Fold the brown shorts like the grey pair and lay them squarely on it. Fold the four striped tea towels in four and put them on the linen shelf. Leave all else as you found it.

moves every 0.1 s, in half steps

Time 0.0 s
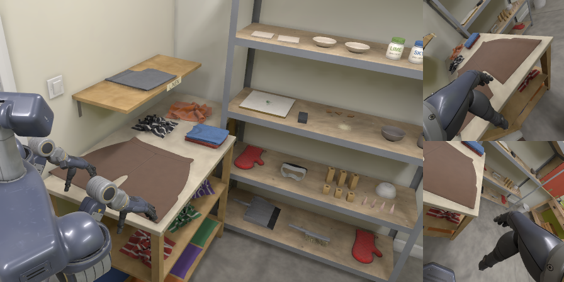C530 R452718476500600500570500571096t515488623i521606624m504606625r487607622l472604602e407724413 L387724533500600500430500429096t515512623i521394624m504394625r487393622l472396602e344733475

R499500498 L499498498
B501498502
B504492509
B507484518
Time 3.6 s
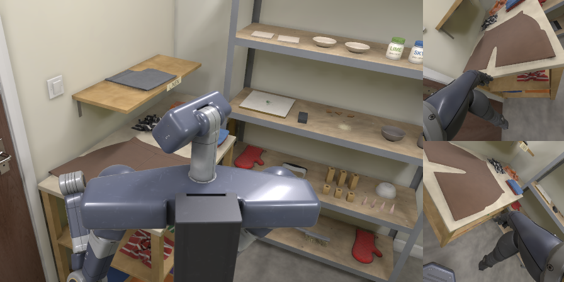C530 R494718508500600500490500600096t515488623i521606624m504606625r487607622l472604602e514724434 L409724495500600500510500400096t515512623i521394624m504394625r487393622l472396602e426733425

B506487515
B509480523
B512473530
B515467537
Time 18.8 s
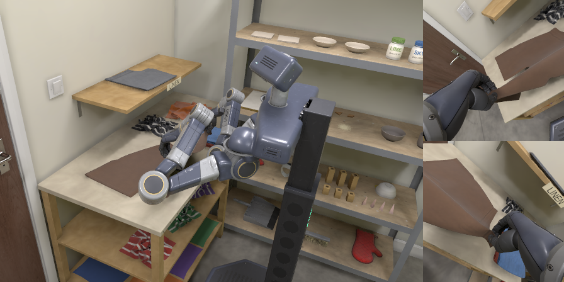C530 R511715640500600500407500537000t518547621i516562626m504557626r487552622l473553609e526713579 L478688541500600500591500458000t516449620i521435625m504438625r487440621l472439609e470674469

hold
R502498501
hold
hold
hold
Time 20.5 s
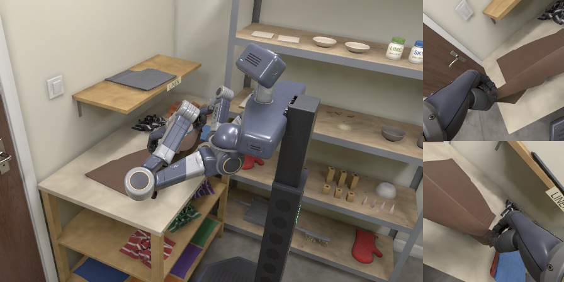C530 R500715646501600500407501537000t518547621i516562626m504557626r487552622l473553609e515713583 L466689546501600500591499458000t516449620i521435625m504438625r487440621l472439609e460674473

hold
hold
hold
hold
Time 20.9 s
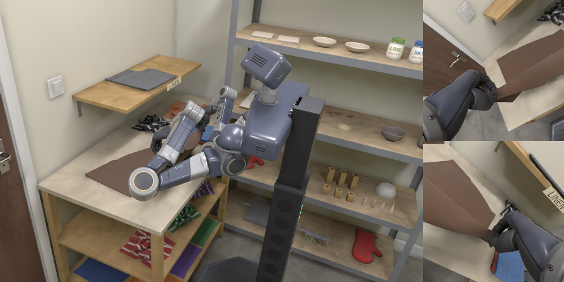C530 R503714644500600500407500537000t518547621i516562626m504557626r487552622l473553609e516713583 L469688545500600500591500458000t516449620i521435625m504438625r487440621l472439609e461674473

hold
hold
hold
hold
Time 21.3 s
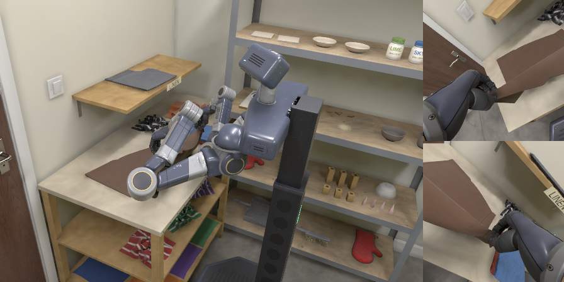C530 R502714645500600500407500537000t518547621i516562626m504557626r487552622l473553609e516713583 L469688545500600500591500458000t516449620i521435625m504438625r487440621l472439609e460674473

hold
hold
hold
hold
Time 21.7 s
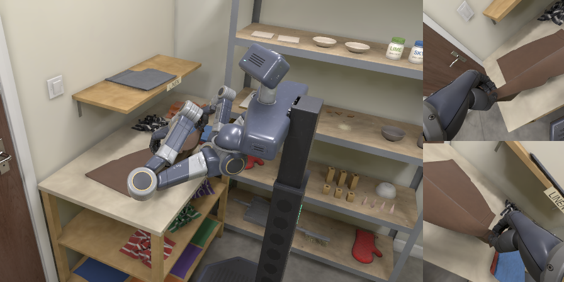C530 R502715645500600500407500537000t518547621i516562626m504557626r487552622l473553609e516713583 L468689545500600500591500458000t516449620i521435625m504438625r487440621l472439609e460674473

hold
hold
hold
hold
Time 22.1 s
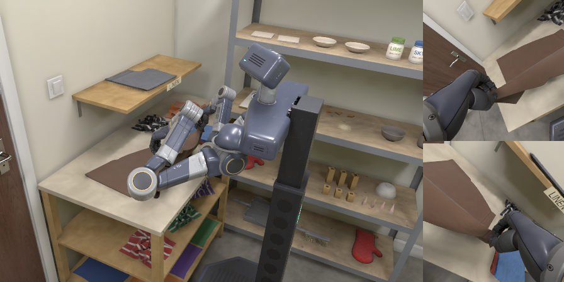C530 R502715645500600500407500537000t518547621i516562626m504557626r487552622l473553609e516713583 L469688545500600500591500458000t516449620i521435625m504438625r487440621l472439609e460674473

hold
hold
hold
hold
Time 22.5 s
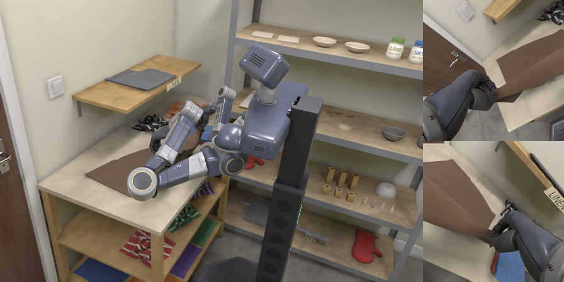C530 R502715645500600500407500537000t518547621i516562626m504557626r487552622l473553609e516713583 L469688545500600500591500458000t516449620i521435625m504438625r487440621l472439609e460674473

hold
hold
hold
hold
hold
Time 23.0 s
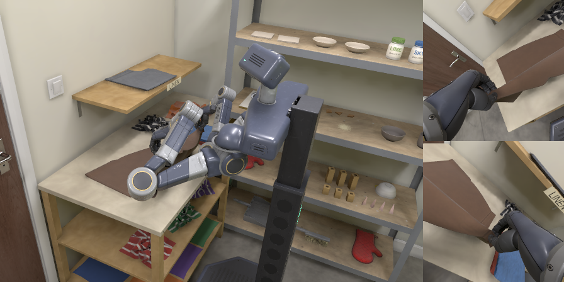C530 R502715645500600500407500537000t518547621i516562626m504557626r487552622l473553609e516713583 L469688545500600500591500458000t516449620i521435625m504438625r487440621l472439609e460674473

hold
hold
hold
hold
hold
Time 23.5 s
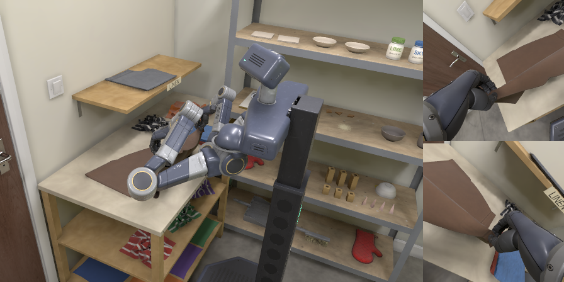C530 R502715645500600500407500537000t518547621i516562626m504557626r487552622l473553609e516713583 L469688545500600500591500458000t516449620i521435625m504438625r487440621l472439609e460674473

R499500502e497494495 L489498507e503488489
R493502506500502500500e493488489 L474500513e507474478
R486504508500504500500e493486487 L458500519500502500500e509464471
R482506511500504500500e493488487 L446500524e509458473
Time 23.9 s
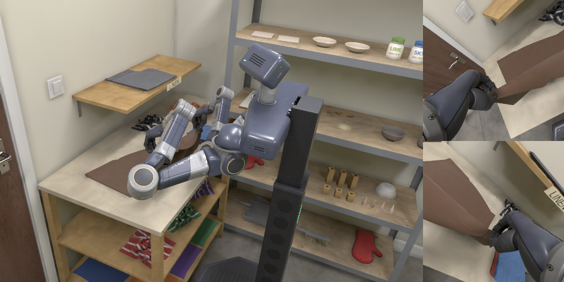C530 R499715646500600500408500539000t518547621i516562626m504557626r487552622l473553609e515711582 L461689548500600500590500457000t516449620i521435625m504438625r487440621l472439609e462669469

R480506511500504500500e496492491 L441502528500502500500e506462484
R479508514500506500500e500498494 L442504530501502502500e500484500
R479508514e501500496 L442504530502502501500e494502510
R479508514501504502500e499500498 L444504529502502501500e492506517
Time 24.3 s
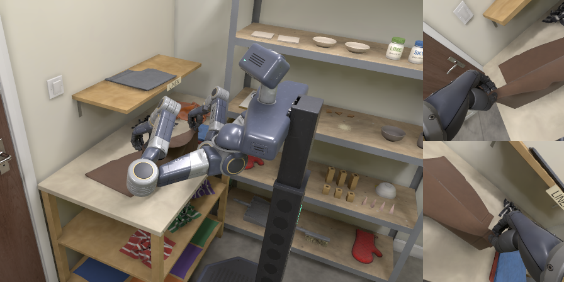C530 R494717649500600500409500542000t518547621i516562626m504557626r487552622l473553609e514710580 L448690555501600500590500456000t516449620i521435625m504438625r487440621l472439609e462665469

R477510514501504502500e499500498 L444506529501502502500e491506519
R477510514500504500500 L444508529e490504523
R475510515 L444510529501502502500e489518528
R474510517 L446512531e488524532
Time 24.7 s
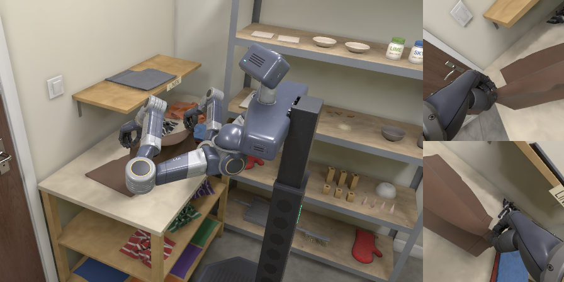C530 R488720652500600500410500544000t518547621i516562626m504557626r487552622l473553609e514709580 L435692561500600500589500454000t516449620i521435625m504438625r487440621l472439609e459666474

R474510517502502501500 L447516533e488516534
R474510517 L446518531500502500500e491510527
R473514515500502500500 L448520530e491508529
R473516515 L448522530e492512531
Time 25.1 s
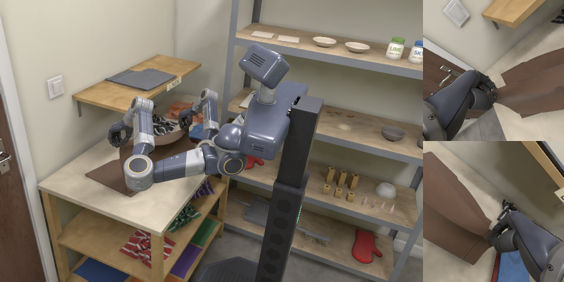C530 R481723656500600500411500545000t518547621i516562626m504557626r487552622l473553609e513709581 L422697568501600500588499453000t516449620i521435625m504438625r487440621l472439609e457669481

R473514515501502502500 L450526530e493514529
R475516515e503510512 L453528527e493510529
R477518514500502500500e505514513 L457532524501500502500e495512528
R479520514e503506510 L459536523e495516528
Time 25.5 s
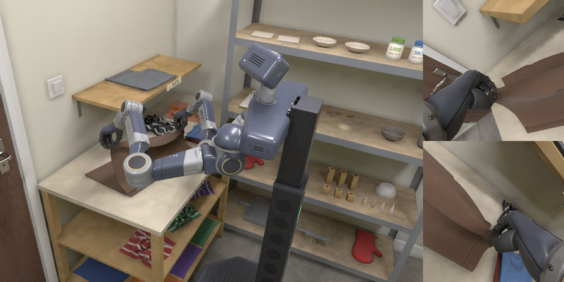C530 R475727659500600500411500546000t518547621i516562626m504557626r487552622l473553609e513710584 L411704574501600500588499453000t516449620i521435625m504438625r487440621l472439609e456671487

R478522512500502500500 L459542523e497516528
R478524512 L459546523
R480526511501502502500 L462550522501502502500
R483526513 L466552519
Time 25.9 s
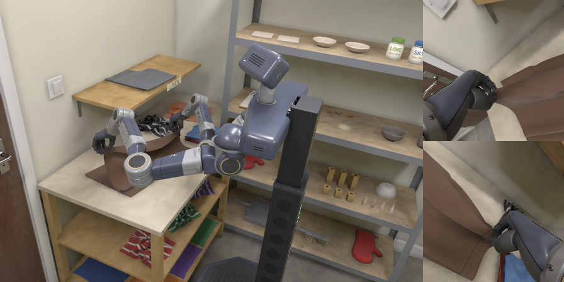C530 R470733662500600500412500547000t518547621i516562626m504557626r487552622l473553609e514711585 L402715580500600500588500452000t516449620i521435625m504438625r487440621l472439609e455676494

R484526510500502500500 L467552517
R486524508 L472552518
R486524508 L473552515
R486526508 L474554513
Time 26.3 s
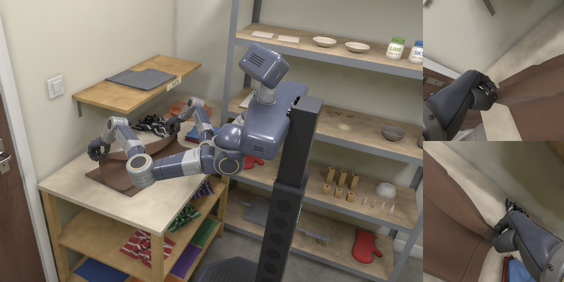C530 R466739664500600500412500547000t518547621i516562626m504557626r487552622l473553609e514712586 L395728583500600500588500452000t516449620i521435625m504438625r487440621l472439609e456681500

R487526507 L477558514e504516532
R489526507 L479558514
R491526506 L482560511
R493526506 L484558508
